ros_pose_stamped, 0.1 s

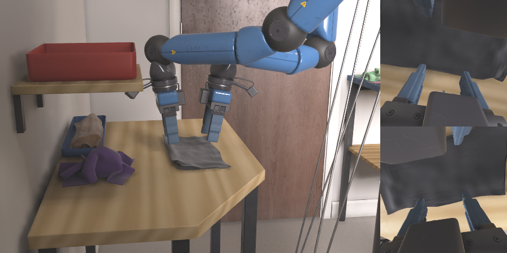R 405 -97 49, 19 1 -98, 4 -100 0, 65. L 507 -93 49, -12 0 -99, -4 100 0, 63. Base. Camera 614 1100 402, -13 -96 -27, -99 13 0
right_pose: {position: {x: 0.4046, y: -0.0966, z: 0.0492}, orientation: {x: -0.995, y: -0.018, z: -0.095, w: 0.003}}
right_gripper: {position: 0.0646}
left_pose: {position: {x: 0.5067, y: -0.0930, z: 0.0491}, orientation: {x: 0.018, y: -0.998, z: -0.001, w: 0.060}}
left_gripper: {position: 0.0628}
base: {forward: 0.0000, left: 0.0000, turn_left: 0.000}

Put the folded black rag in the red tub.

right_pose: {position: {x: 0.4050, y: -0.0957, z: 0.0459}, orientation: {x: -0.996, y: -0.018, z: -0.091, w: 0.004}}
left_pose: {position: {x: 0.5060, y: -0.0928, z: 0.0447}, orientation: {x: 0.013, y: -0.998, z: 0.003, w: 0.066}}
base: {forward: 0.0000, left: 0.0002, turn_left: 0.000}
